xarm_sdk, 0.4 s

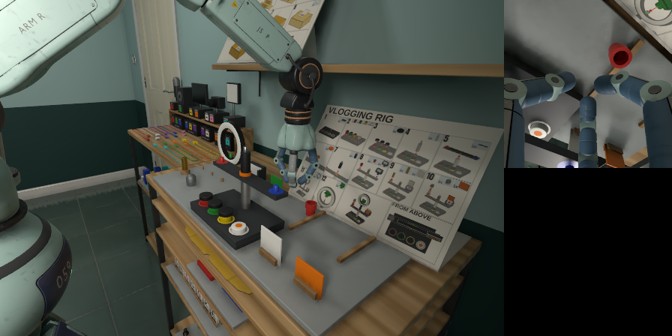R 579 41 926, 2 1 -100, 41 -91 0, 20, tips 0 -23 144, 14 8 142, -13 8 142. Base. Camera 281 -512 1195, 30 89 -35, 95 -32 1
arm.set_servo_cartesian([579.2, 41.2, 925.9, -179.9, -1.6, 24.3])
arm.set_gripper_position(119)
arm.move_thumb(0.0, -22.6, 143.7)
arm.move_index(13.5, 7.9, 141.7)
arm.move_middle(-13.4, 7.9, 141.7)
base.move(0.0, 0.0, 0.0)

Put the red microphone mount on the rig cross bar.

arm.set_servo_cartesian([602.4, 32.7, 904.4, -180.0, -1.7, 24.3])
arm.set_gripper_position(260)
arm.move_thumb(0.0, -29.7, 146.7)
arm.move_index(25.8, 15.1, 146.9)
arm.move_middle(-25.7, 15.1, 146.9)
base.move(0.0, -0.1, 0.0)
